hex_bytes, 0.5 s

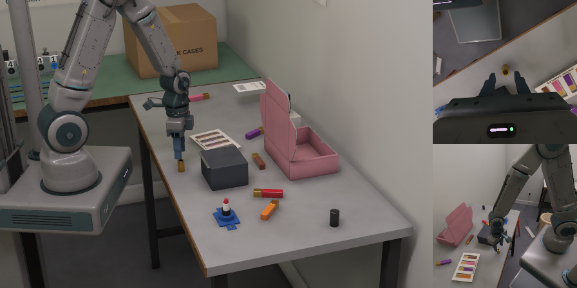R -141 874 1756, 0 100 0, 14 0 99, 41. Base. Camera 941, -2 44 90, 100 4 0

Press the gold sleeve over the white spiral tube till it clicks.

7F781C925800800800A06800800800
